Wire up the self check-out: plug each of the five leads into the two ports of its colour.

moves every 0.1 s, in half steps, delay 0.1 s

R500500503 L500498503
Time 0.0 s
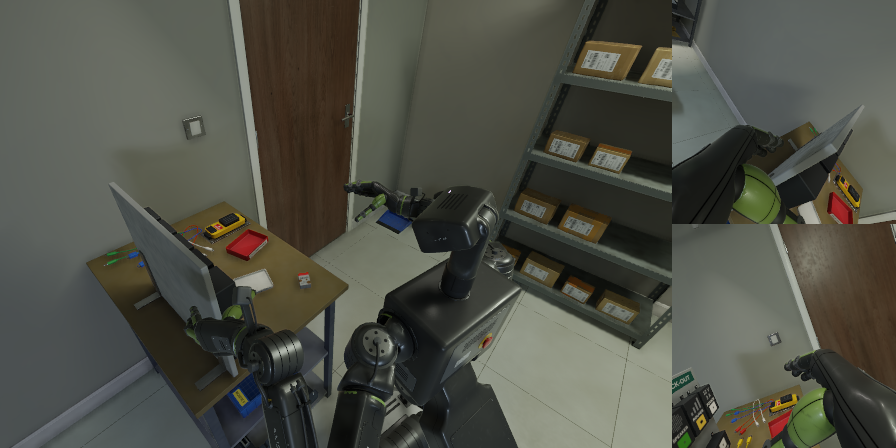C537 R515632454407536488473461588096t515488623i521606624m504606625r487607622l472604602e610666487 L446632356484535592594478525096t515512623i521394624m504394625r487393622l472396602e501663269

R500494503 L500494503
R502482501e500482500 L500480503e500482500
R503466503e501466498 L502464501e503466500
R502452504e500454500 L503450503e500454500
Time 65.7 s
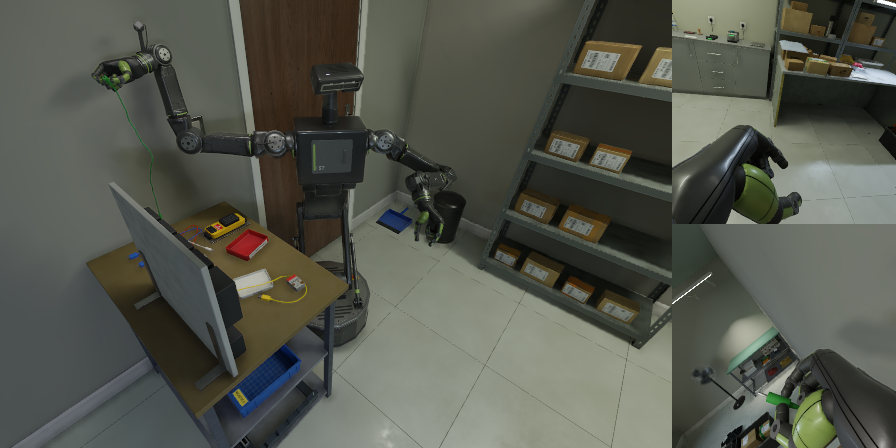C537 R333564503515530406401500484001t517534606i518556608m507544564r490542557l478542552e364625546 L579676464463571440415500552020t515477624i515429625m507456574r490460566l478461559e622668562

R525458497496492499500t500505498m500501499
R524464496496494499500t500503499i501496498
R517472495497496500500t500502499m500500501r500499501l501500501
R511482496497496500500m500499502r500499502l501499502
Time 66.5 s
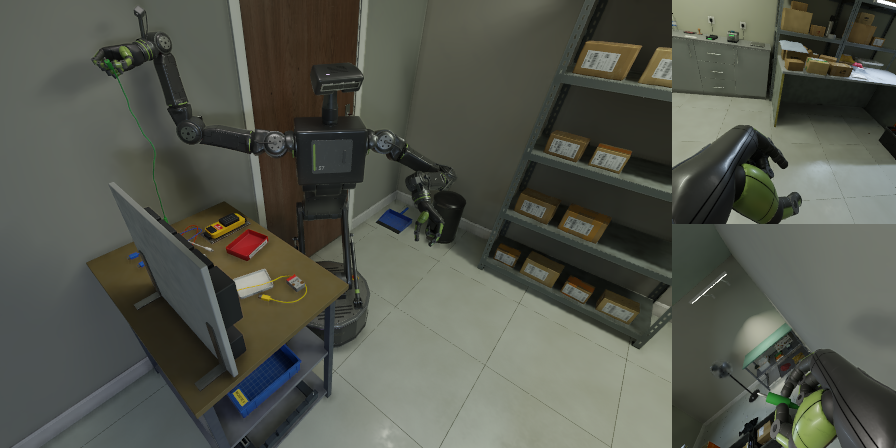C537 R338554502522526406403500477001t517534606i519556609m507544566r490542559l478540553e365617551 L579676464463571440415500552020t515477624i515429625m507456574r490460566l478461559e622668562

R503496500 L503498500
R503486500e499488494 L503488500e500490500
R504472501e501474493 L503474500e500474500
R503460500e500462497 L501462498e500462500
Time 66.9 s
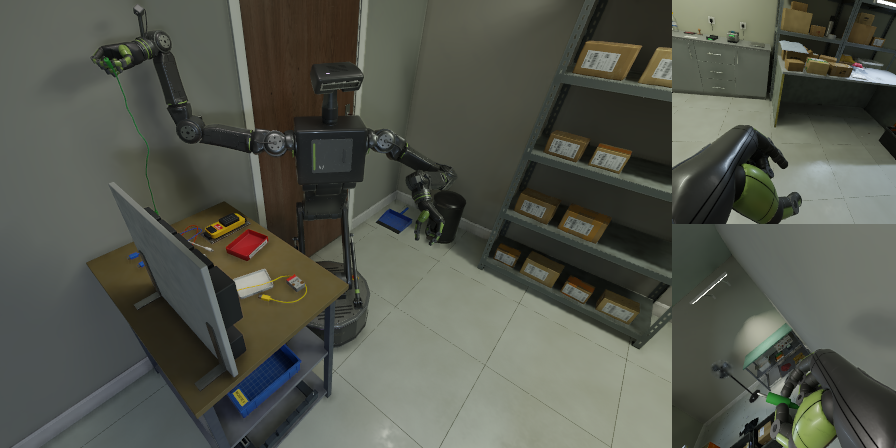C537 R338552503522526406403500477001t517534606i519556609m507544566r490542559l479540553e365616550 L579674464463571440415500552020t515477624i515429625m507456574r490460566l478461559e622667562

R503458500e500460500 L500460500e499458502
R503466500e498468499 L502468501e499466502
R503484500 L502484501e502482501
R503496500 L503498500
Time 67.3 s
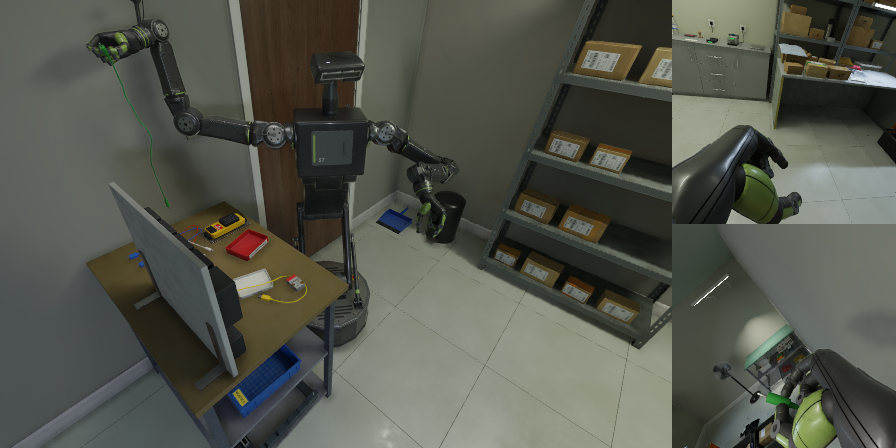C537 R338545502522526406403500477001t517534606i519556609m507544566r490542559l479540553e365608550 L579666464463571440415500552020t515477624i515429625m507456574r490460566l478461559e622659562

hold
hold
hold
hold
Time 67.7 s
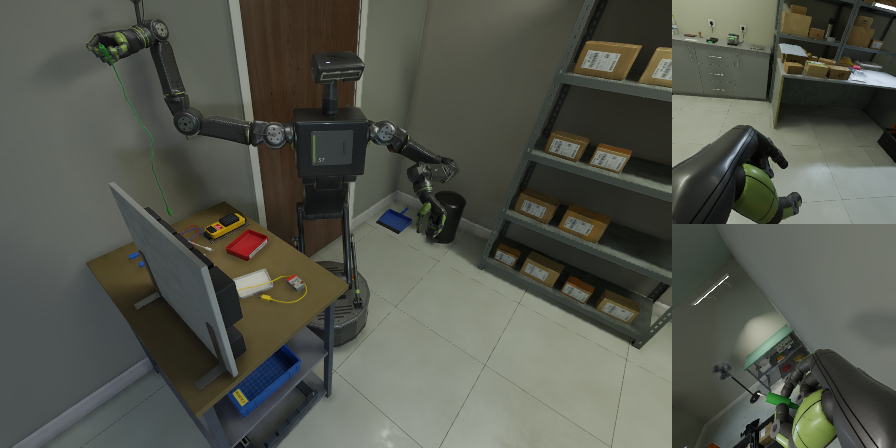C537 R338545502522526406403500477001t517534606i519556609m507544566r490542559l479540553e365608550 L579667464463571440415500552020t515477624i515429625m507456574r490460566l478461559e622658562

hold
hold
B500504499
B499515495
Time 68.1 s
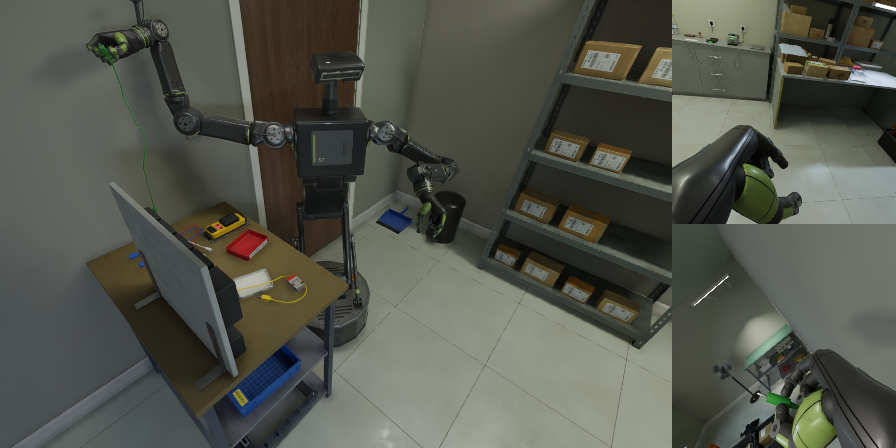C537 R338545502522526406403500477001t517534606i519556609m507544566r490542559l479540553e365608550 L579667464463571440415500552020t515477624i515429625m507456574r490460566l478461559e622658562

B498530489
B497543485
B496550483
B496550483
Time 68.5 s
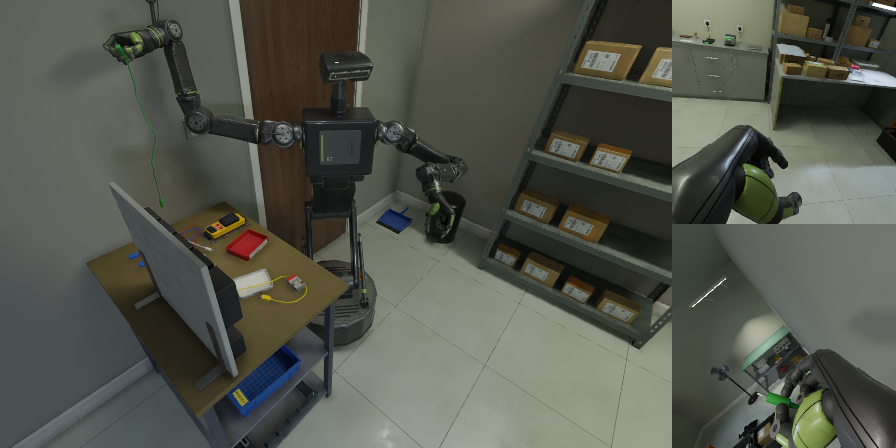C537 R349545510519526405402500481001t517534606i519556609m507544566r490542559l479540553e375608556 L589667464461571441417500555020t515477624i515429625m507456574r490460566l478461559e633658561

B497543485
B498531489
B499514494
hold
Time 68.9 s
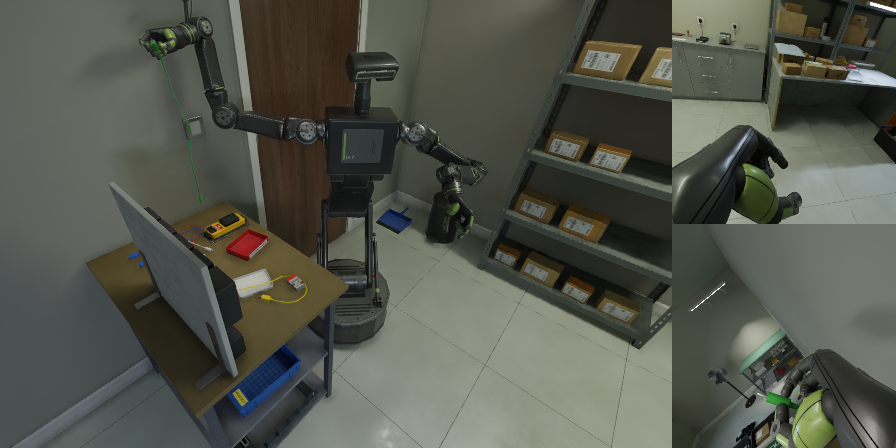C537 R366544521515526404401499485001t517534606i519556609m507544566r490542559l479540553e393608565 L603667464458570443419500559020t515477624i515429625m507456574r490460566l478461559e650658558

hold
hold
hold
hold
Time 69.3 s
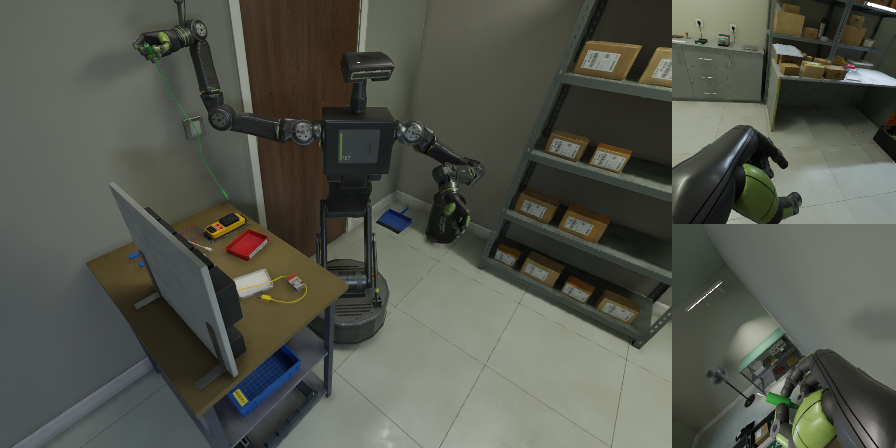C537 R361546520515526405401501485001t517534606i519556609m507544566r490542559l479540553e393608565 L599666463459571443419501559020t515477624i515429625m507456574r490460566l478461559e650658558

hold
hold
hold
hold
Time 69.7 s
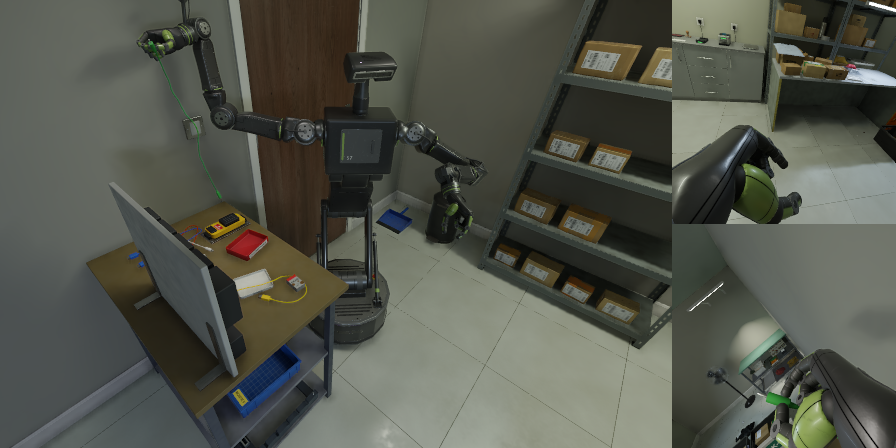C537 R364545520515526404401500485001t517534606i519556609m507544566r490542559l479540553e393608565 L601667464459571443419500559020t515477624i515429625m507456574r490460566l478461559e650658558

hold
R507498495
R512500489500498500500
R516506477502496501500
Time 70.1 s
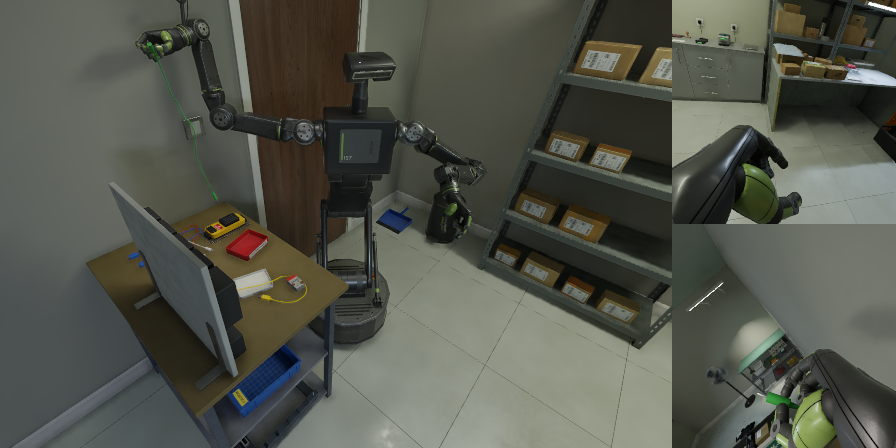C537 R363545519515526404401500485001t517534606i519556609m507544566r490542559l479540553e393608565 L600667464459571443419500559020t515477624i515429625m507456574r490460566l478461559e650658558

R518510468502496501500
R522514461502494501500
R524516458503492500500
R525516453503492500500
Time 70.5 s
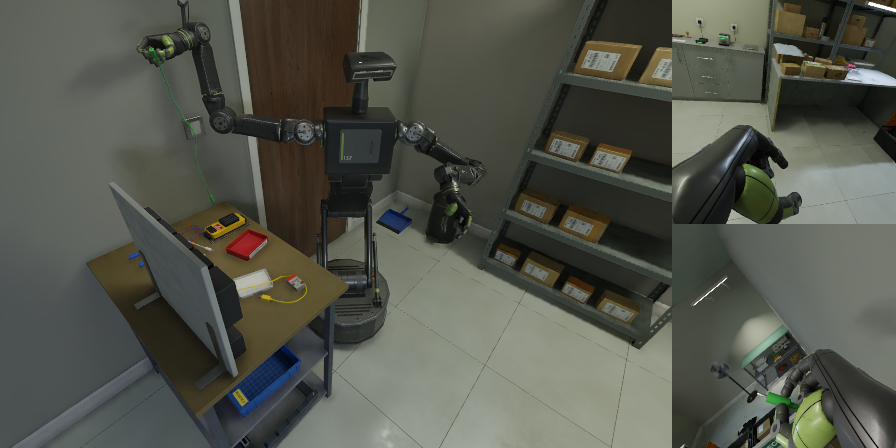C537 R367548512518527405402500481001t517534606i519556609m507544566r490542559l479540553e393611563 L600667464459571443419500559020t515477624i515429625m507456574r490460566l478461559e650658558

R528518450502492501500
R532520441502492501500
R535524435503490500500
R541528425503488500500
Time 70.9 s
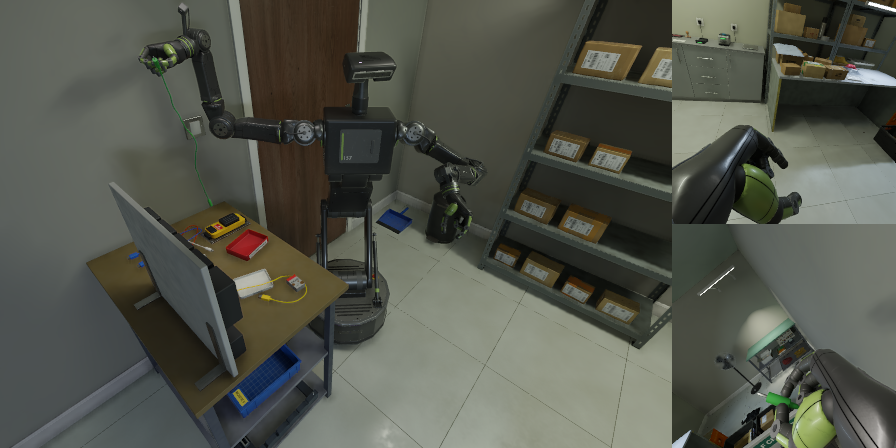C537 R372552502523528407403500476001t517534606i519556609m507544566r490542559l479540553e392615561 L600667464459571443419500559020t515477624i515429625m507456574r490460566l478461559e650658558

R543530419502488501500
R545536416503488503500
R546540419504486501500t501503498
R543546424504486501500t501503499
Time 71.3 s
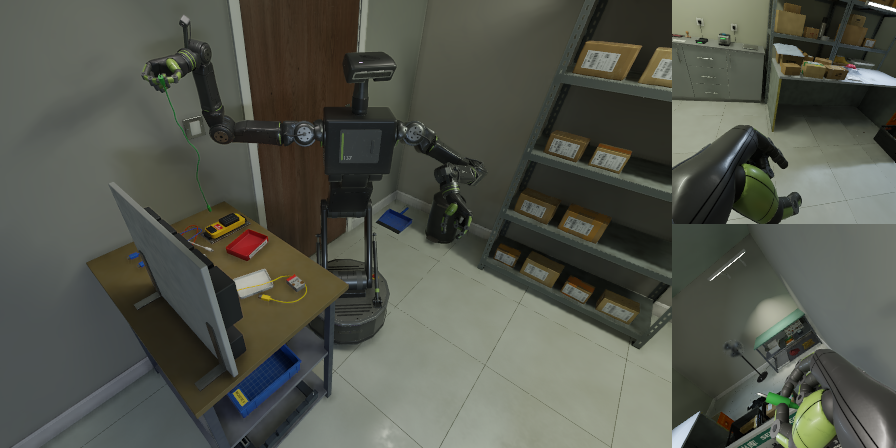C537 R382561483532531410406500467001t517534606i519556609m507544566r490542559l479540553e392619558 L600667463459571443419500559020t515477624i515429625m507456574r490460566l478461559e650658558

R540552429506488502500t501503498
R535560441506490502500t501503499m500500499r500500499
R531564453505492504500t501502499
R525566463505492504500i500497498m499500500
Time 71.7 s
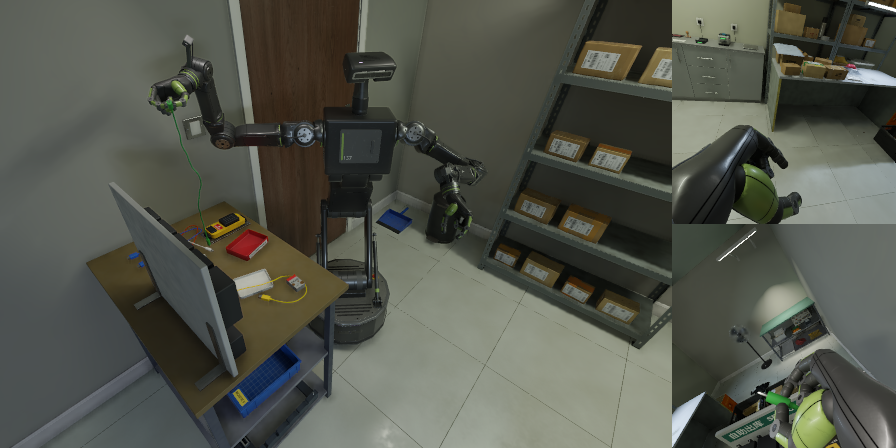C537 R391573469539535415409500459001t518534606i519556609m507544566r490542559l479540553e392623556 L600667463459571443419500559020t515477624i515429625m507456574r490460566l478461559e650658558

R523568472507492504500m500500501r500500501
R519572480507494504500l500500501e505548497
R516576487507496504500e507552501
R511584496509498505500
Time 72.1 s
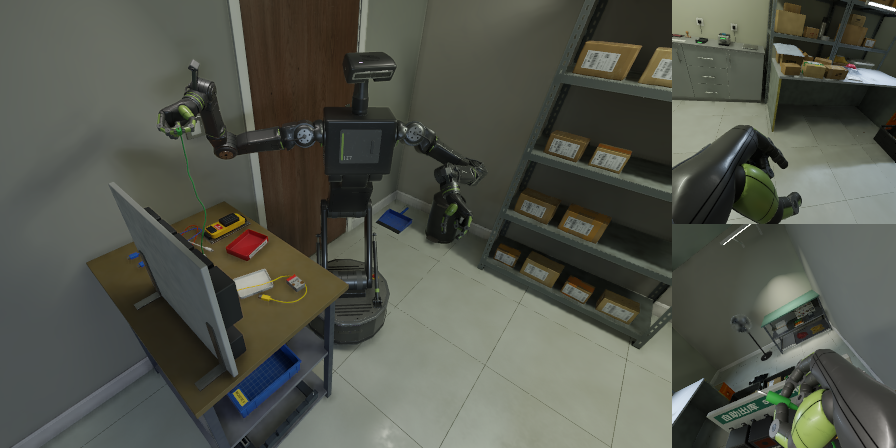C537 R395589463542540419411500454001t518534606i518556608m507544566r490542559l478540554e393633554 L600667463459571443419500559020t515477624i515429625m507456574r490460566l478461559e650658558

R508590506509498505500
R503594515509500505500
R501596521511502506500
R499596527511506506500
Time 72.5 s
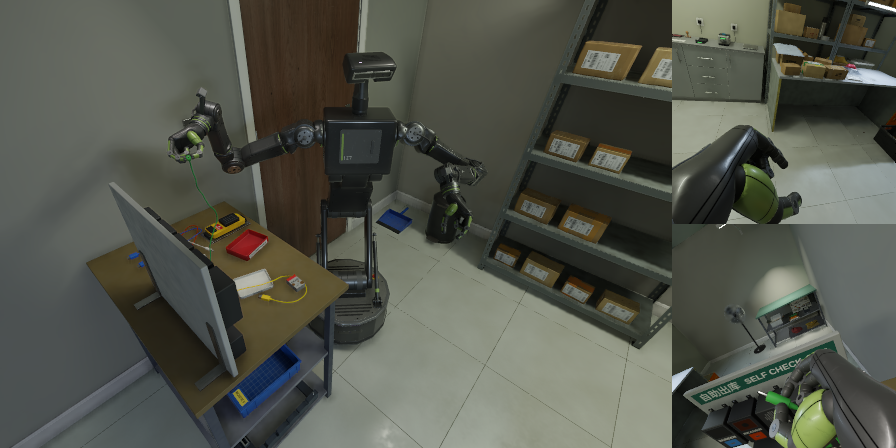C537 R396609464541547422411500454001t519534606i518556608m507544566r490542560l478540554e397650555 L600667463459571443419500559020t515477624i515429625m507456574r490460566l478461559e650658558

R499596530512510504500t500502499e534574531
R499596527512514504500e534564538
R498594524512516504500e537560540
R500592518512516504500e536552535
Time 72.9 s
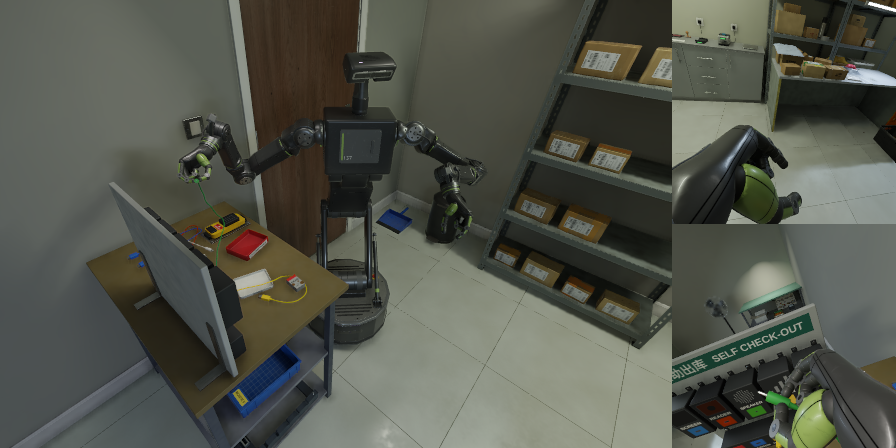C537 R395631470532555423408500461001t518534606i518556608m507544566r490542560l478540554e405666560 L600667463459571443419500559020t515477624i515429625m507456574r490460566l478461559e650658558

R503588515512518504500e535544533
R505588509512522504500e533538529
R506582505512524504500e528530523
R507582498513526503500e525524513
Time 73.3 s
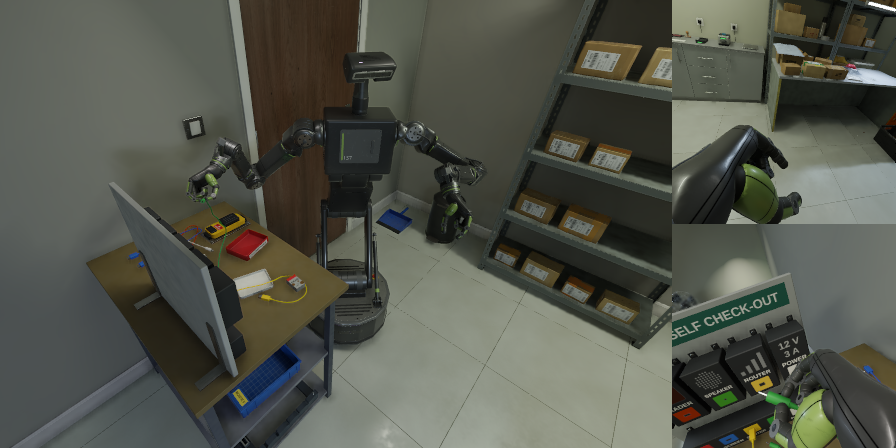C537 R395651472519562424403500475001t518534606i518556608m507544566r490542560l478540554e412676568 L601667463459571443419500559020t515477624i515429625m507456574r490460566l478461559e650658558

R508582494513530500500e522522502
R512580489513532500500e519520490
R513578484513534500500e517518475
R512572482513534500500
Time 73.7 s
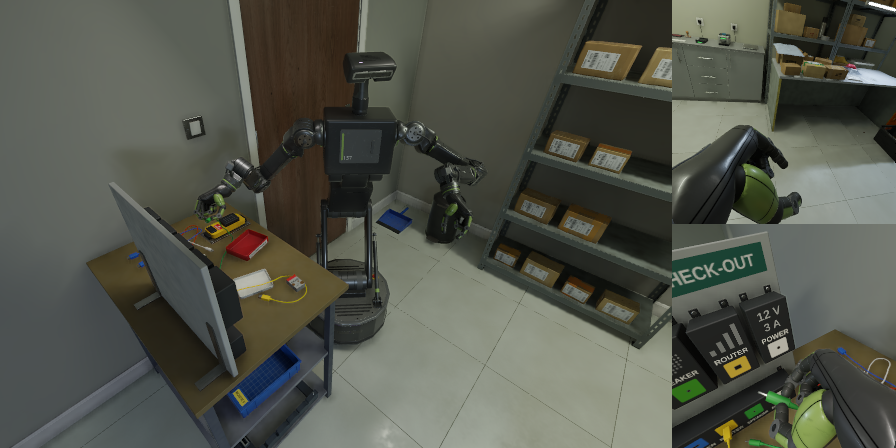C537 R396669471502569428400501497001t518534606i518556608m507544566r490542560l478540554e417681569 L601667464459571443419500559020t515477624i515429625m507456574r490460566l478461559e650658558

R512570479513536500500
R512566476513536500500
R513564475511536499500
R510564472511536496500e533514437
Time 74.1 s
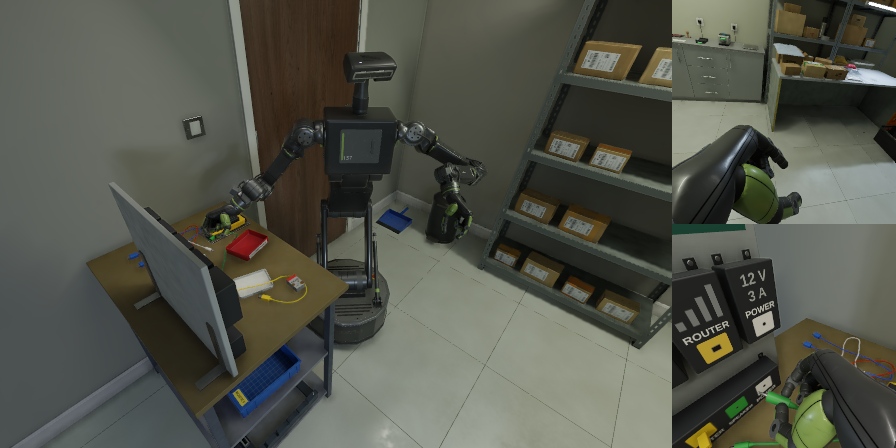C537 R398684466484575436403500523001t518534606i518556608m507544566r490542560l478540554e422685559 L601667463459571443419500559020t515477624i515429625m507456574r490460566l478461559e650658558

R507566467511534496500e533510434
R499562463508530496500
R492560462508528496500
R488552464507524495500
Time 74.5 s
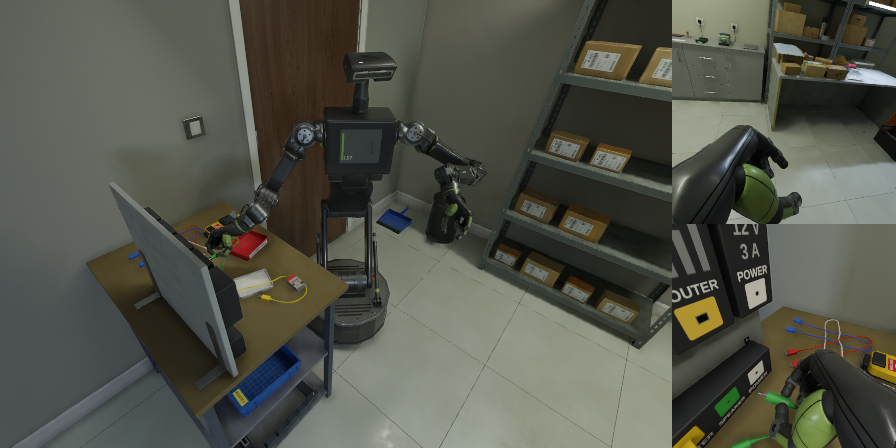C537 R399697460473579446410500544001t518534606i518556608m507544566r490542560l478540554e430688545 L601667463459571443419500559020t515477624i515429625m507456574r490460566l478461559e650658558

R490546468505522497500t499503498i501495497r500500499l501500499
R495540475505518497500t499504498m500500499r500500498
R499536479504516495500i501494497m500501498l500501498
R495534478503516497500i501495497m500500497r500501498
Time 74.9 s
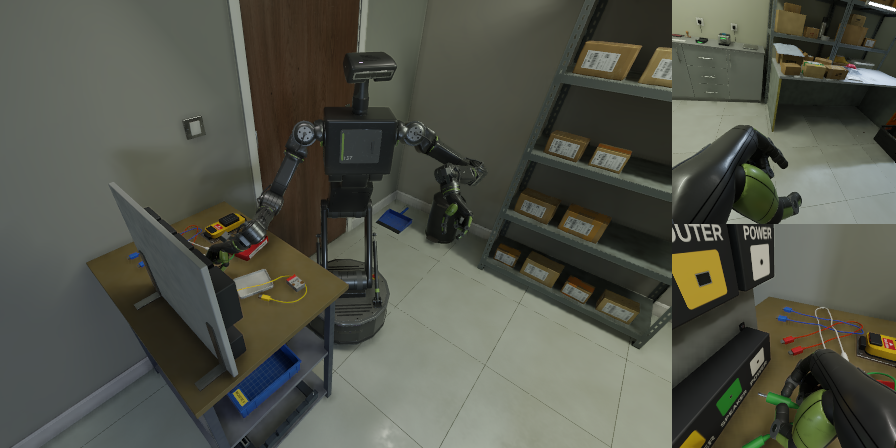C537 R396708452466583455420499559001t518534606i518556608m507544566r490542558l479540553e437687534 L601667463459571443419500559020t515477624i515429625m507456574r490460566l478461559e650658558

R492534475503516497500t500502499i501496498m500500499r500500499
R485526475503510497500m500500501l500500501
R480520474501506498500r500499501
R482512480
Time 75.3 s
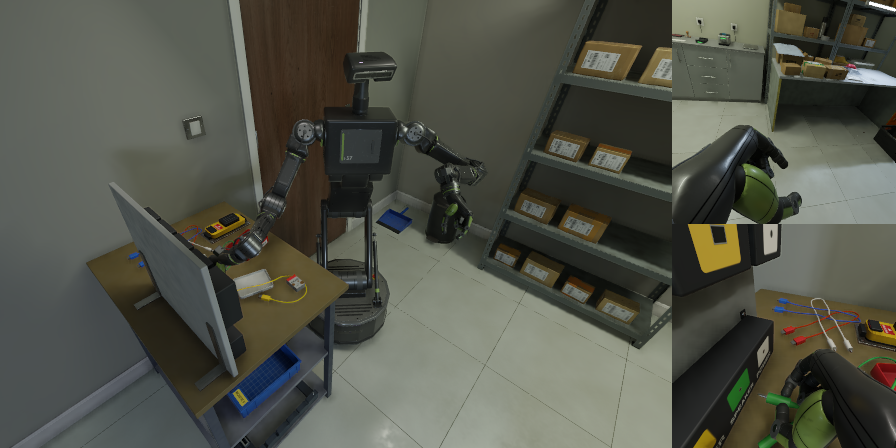C537 R395715447464584460425500566001t517534606i519556608m507544564r490542557l478541552e441684525 L601667463459571443419500559020t515477624i515429625m507456574r490460566l478461559e650658558

R488506490t500503498i501495497
R493500496t500502499i500496498l501500500
hold
Rm500499501r500500501
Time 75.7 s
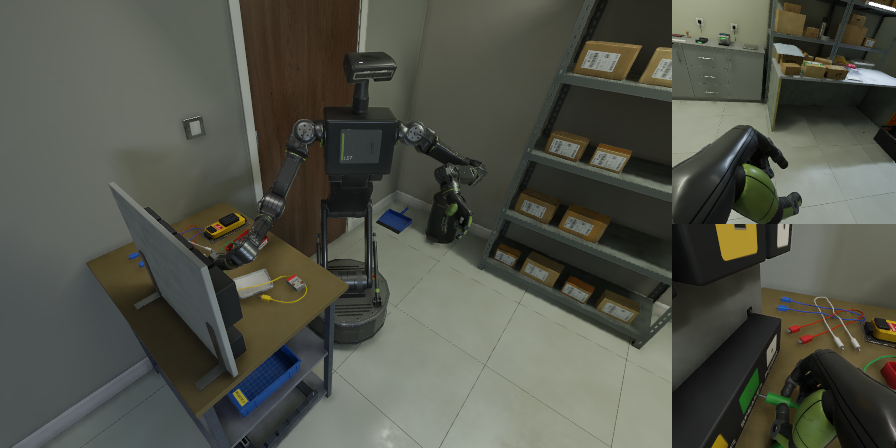C537 R392717444464585461426500567002t517534606i518556608m507545565r490542558l478541553e441682521 L601667463459571443419500559020t515477624i515429625m507456574r490460566l478461559e650658558

Rl500499501
hold
hold
R500498503
R499500504
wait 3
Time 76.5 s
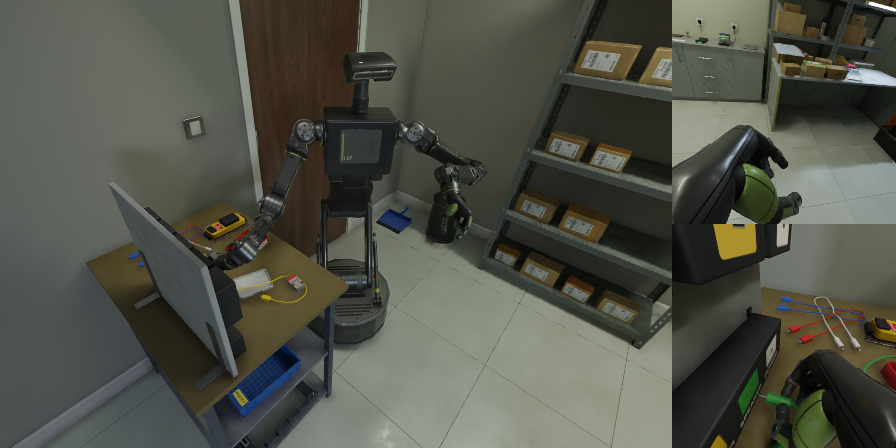C537 R392717444464585461426500567001t517534606i518556608m507544566r490542559l478540554e441682521 L601667463459571443419500559020t515477624i515429625m507456574r490460566l478461559e650658558

R498494499499500502500t500504498i501494496
R497490495496502502500m500501498r500501498l500501498
R495490491t500505498i501493496
R492494491499500502500m500501498r500501498
R492498491m500501498r499501498l500501499
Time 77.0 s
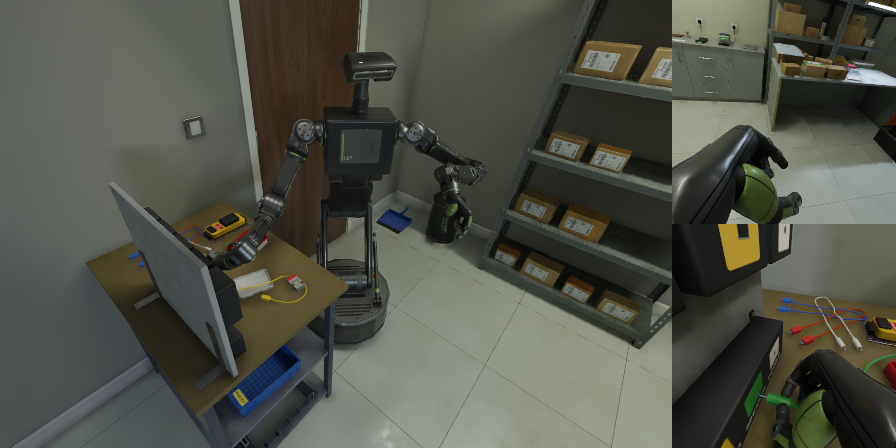C537 R391716442463584460427500568001t517534606i518556608m507545565r490543557l478541552e441681520 L601667463459571443419500559020t515477624i515429625m507456574r490460566l478461559e650658558

R494498495
R497496497
hold
Rt501506497
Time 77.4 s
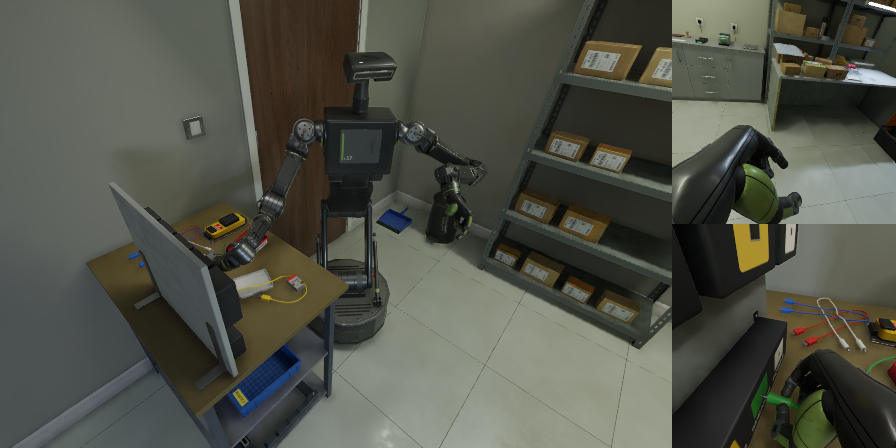C537 R390716441462583460427500568002t517534606i518556608m507545563r489543556l478542551e441680518 L601667463459571443419500559020t515477624i515429625m507456574r490460566l478461559e650658558

Rt501505498
hold
Rt501506498
Rt501509496i502490494
R497500500
Rt501508496i502491495
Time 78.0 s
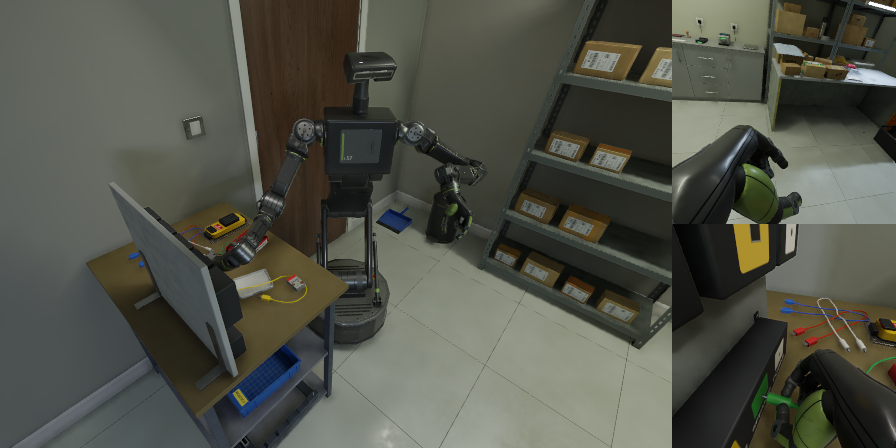C537 R390716441462583459427500568002t517534606i518556608m507545563r489543556l478542551e441680518 L601667463459571443419500559020t515477624i515429625m507456574r490460566l478461559e650658558

R497498497t502509496i502490494
R495498496t502511495i502489493
R494498495t502512494i503487492
R494498495t502514493i503486491
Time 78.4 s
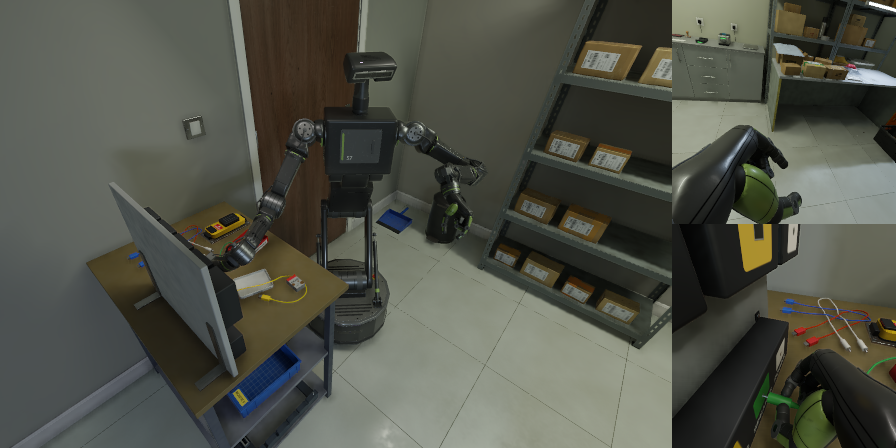C537 R389716441462583460427500568002t517534606i518556608m507545563r489543556l478542551e441679518 L601667463459571443419500559020t515477624i515429625m507456574r490460566l478461559e650658558

R495496493t503516492i504484490
R494496492t503517490i504483488
R495496491t503517491
R493496489
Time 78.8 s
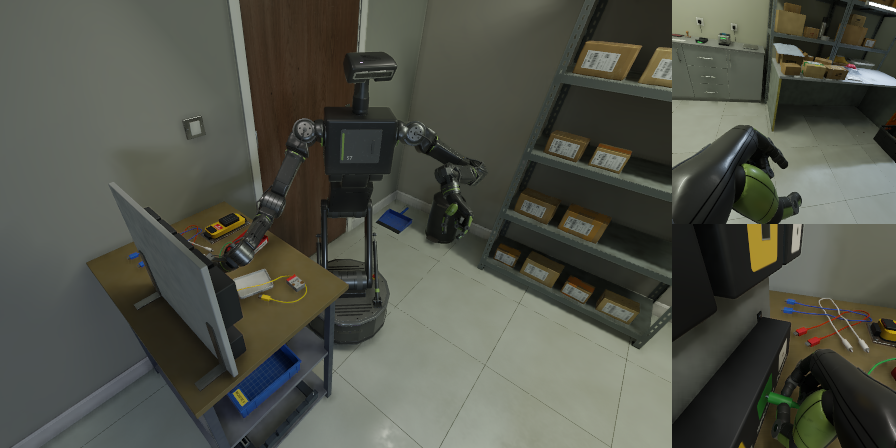C537 R389716440462583460427500568001t516535606i518557609m507545563r489543556l478542551e441678517 L601667464459571443419500559020t515477624i515429625m507456574r490460566l478461559e650658558

R493496489
R493496489
hold
hold
